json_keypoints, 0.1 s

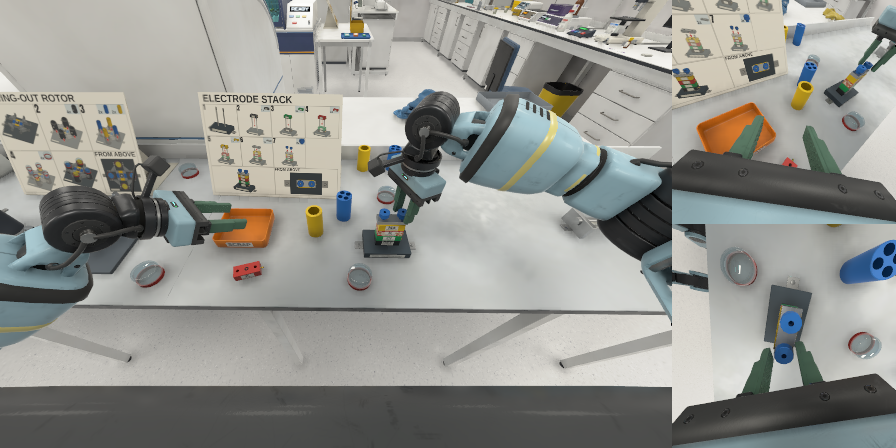R 533 -155 131, 0 0 -100, 92 40 0, 32. L 496 218 159, 57 -58 -57, -71 -70 0, 56. Base. Head 0 49. Camera 173 0 499, 66 0 -75, 0 -100 0
{"right": {"points": [533.2, -154.3, 251.0, 508.8, -165.0, 131.1, 556.7, -144.3, 130.9]}, "left": {"points": [427.3, 287.7, 227.5, 469.3, 191.0, 158.9, 523.1, 244.2, 158.6]}, "base": [0.0, 0.0, 0.000], "head": [0.000, 0.849]}

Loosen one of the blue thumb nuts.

{"right": {"points": [532.8, -154.5, 250.1, 506.7, -153.3, 130.1, 558.8, -156.1, 130.1]}, "left": {"points": [427.3, 287.7, 227.3, 469.3, 191.1, 158.7, 523.1, 244.3, 158.3]}}
